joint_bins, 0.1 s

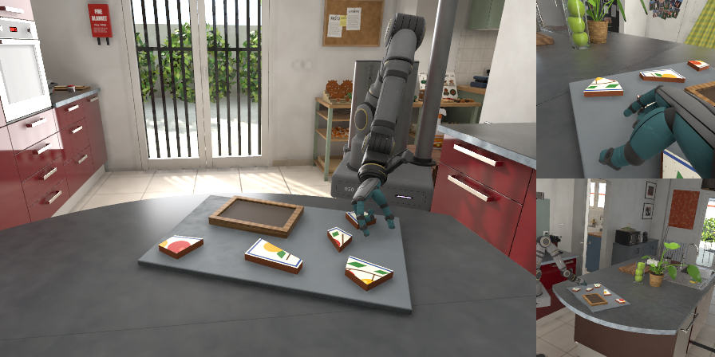R joints -42 18 -35 140 1 -27 68, 491 64 43, 45 50 -74, 75 -66 1, 38, tips 13 5 104, 12 74 106, 5 36 62. Torso joints 573. Base. Camera 1204 88 401, -88 -34 -35, -36 93 1

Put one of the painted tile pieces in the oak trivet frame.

135 126 129 127 120 129 133 120 128 128 128 128 128 128 128 128 128 128 128 128 128
